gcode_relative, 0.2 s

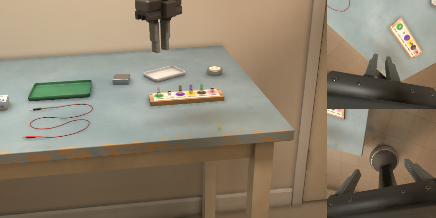R 385 -36 320, 0 0 -100, 0 -100 0, 110. L 615 329 190, -1 0 -100, 13 -99 0, 20. Camera -238 920 489, 75 -52 -41, -58 -81 -3

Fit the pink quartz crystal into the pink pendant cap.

T1 G91 G1 X0.1 Y0.0 Z0.0
T2 G91 G1 X31.9 Y-18.0 Z-26.3 A-0.1 B0.0 C1.6 S20.3
